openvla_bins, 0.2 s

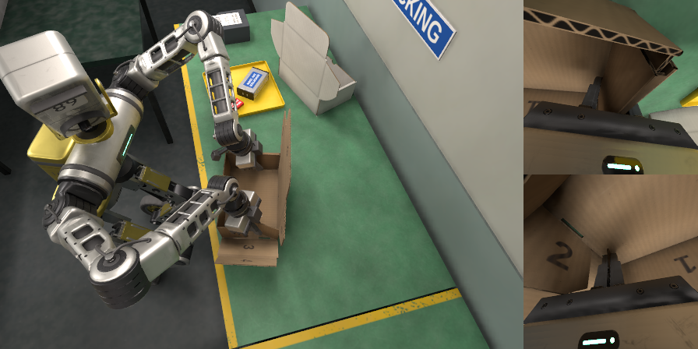R -10 157 898, 39 59 70, 36 -80 48, 2. L -9 -41 1010, 37 33 87, -1 -93 36, 33. Base. Camera 881, 1 -50 -86

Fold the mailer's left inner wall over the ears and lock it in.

128 128 128 128 128 128 0 128 131 136 134 126 126 78 128 128 128
